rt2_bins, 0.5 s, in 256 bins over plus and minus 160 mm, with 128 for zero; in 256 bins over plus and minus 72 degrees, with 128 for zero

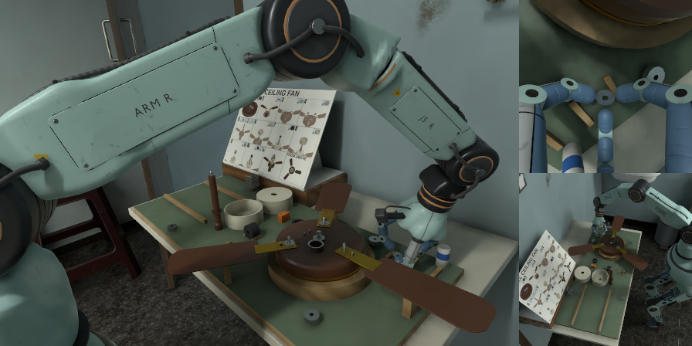R 525 -246 782, 7 36 -93, 95 27 17, 26, tips 0 -21 133, 19 10 133, -18 10 133. Base. Camera -77 -395 1198, 72 60 -35, 62 -78 -8

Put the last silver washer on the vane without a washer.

0 128 128 126 128 128 128 227 128 133 128 124 126 128 132 126 128 128 128 128
